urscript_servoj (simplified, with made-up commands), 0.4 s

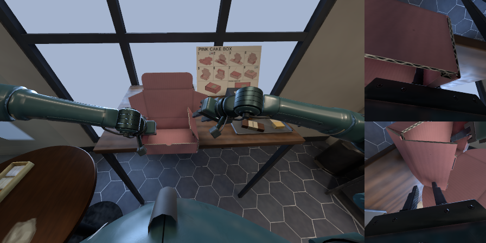R joints 75 56 -75 128 -125 61 -89, 476 -117 950, 60 39 -70, 6 85 53, 34. L joints 106 31 -122 116 -126 61 -85, 498 108 862, 56 -3 -83, 6 100 0, 10. Torso joints 327. Base. Head -6 42. Camera 111 -8 1262, 74 -8 -67, -11 -99 0
right: servoj([1.3121, 0.9713, -1.3083, 2.2312, -2.1771, 1.0732, -1.5573])
right: rq_move(176)
left: servoj([1.8512, 0.5454, -2.1275, 2.0228, -2.1978, 1.0624, -1.4813])
left: rq_move(233)
set_torso([0.327])
set_base([0.000, 0.000, 0.0000])
set_head([-0.1060, 0.7323])

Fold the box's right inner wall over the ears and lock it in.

right: servoj([1.3157, 0.9376, -1.3174, 2.2139, -2.2005, 1.0939, -1.5524])
left: servoj([1.8236, 0.5361, -2.1398, 2.0251, -2.2691, 1.0644, -1.4325])
left: rq_move(237)
set_torso([0.326])
set_base([0.000, 0.000, 0.0002])
